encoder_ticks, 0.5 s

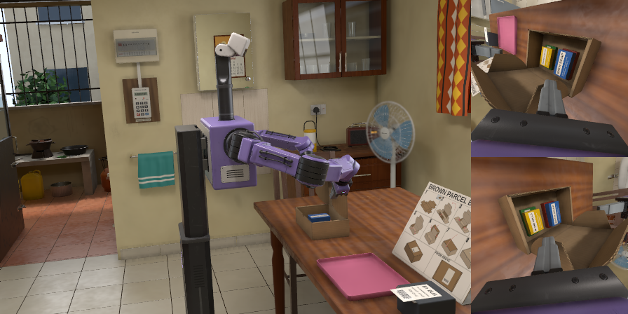R joints 73 58 92 111 -55 -55 55, 464 -80 940, 2 70 -71, 2 71 70, 0. L joints 68 68 98 106 -41 -67 40, 470 174 940, -2 -71 -71, 2 71 -71, 0. Torso joints 782. Base. Camera -240 -1903 1476, 16 97 -18, 98 -17 -6
2877,2706,3091,3308,1419,1422,2668,0,2819,2820,3166,3257,1577,1282,2503,0,782,0,0,2048

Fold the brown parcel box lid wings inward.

2869,2765,3104,3232,1618,1294,2664,0,2844,2832,3145,3129,1747,1117,2562,0,781,0,0,2048
